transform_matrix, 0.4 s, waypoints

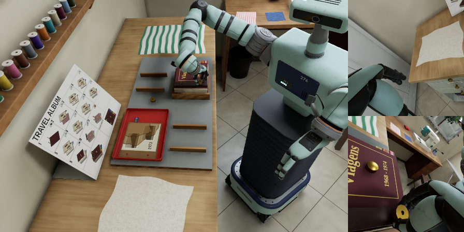R 346 -320 1015, 0 0 -100, -99 -13 0, 18, tips 12 23 104, 20 55 106, 4 53 104. L 498 260 1205, 0 0 -100, -100 0 0, 81, tips 13 10 103, 18 -89 104, 3 -90 105. Base. Camera 903 391 1798, -32 -58 -75, -82 56 -8
right matrix: 0.134 -0.991 -0.001 0.346 -0.991 -0.134 0.001 -0.320 -0.001 0.000 -1.000 1.015; gripper: 0.018; thumb: 0.012 0.023 0.104; index: 0.020 0.055 0.106; middle: 0.004 0.053 0.104
left matrix: 0.002 -1.000 -0.002 0.498 -1.000 -0.002 -0.002 0.260 0.002 0.002 -1.000 1.205; gripper: 0.081; thumb: 0.013 0.010 0.103; index: 0.018 -0.089 0.104; middle: 0.003 -0.090 0.105
base: 0.000 0.000 0.000

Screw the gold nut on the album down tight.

right matrix: -0.673 -0.739 -0.001 0.345 -0.739 0.673 0.003 -0.321 -0.001 0.003 -1.000 1.015; gripper: 0.003; thumb: 0.016 0.046 0.096; index: 0.018 0.042 0.101; middle: 0.005 0.045 0.101
left matrix: 0.001 -1.000 -0.001 0.497 -1.000 -0.001 -0.001 0.259 0.001 0.001 -1.000 1.205
base: 0.000 0.000 0.001
